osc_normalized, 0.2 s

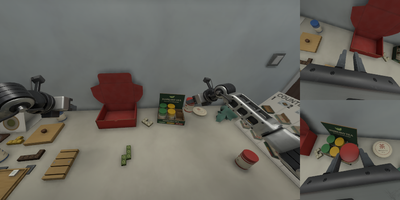R 607 -341 998, 68 20 -71, 28 -96 0, 55. L 522 301 1075, 70 1 -71, 1 -100 0, 22. Base. Camera 128 -11 1359, 82 -11 -56, -13 -99 0

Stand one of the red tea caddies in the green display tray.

[0.071, 0.229, 0.002, -0.002, 0.002, 0.133, 0.10, 0.000, 0.000, 0.000, 0.000, 0.000, 0.000, 0.60, 0.000, 0.000, 0.000]
